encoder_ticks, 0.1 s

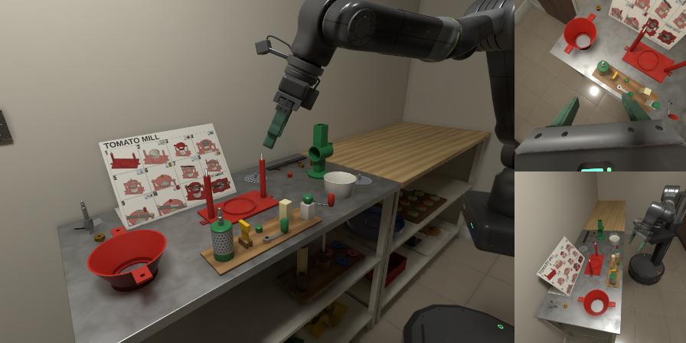R joints -48 51 32 -15 77 37, 640 475 342, 41 9 -91, 21 -98 0, 80. Torso joints 483. Base. Camera 423 976 475, 43 -83 -36, -89 -44 -4
1498,2623,2416,1881,2925,2465,80,483,0,0,2048

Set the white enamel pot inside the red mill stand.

1516,2570,2536,1890,2861,2438,40,483,0,0,2048
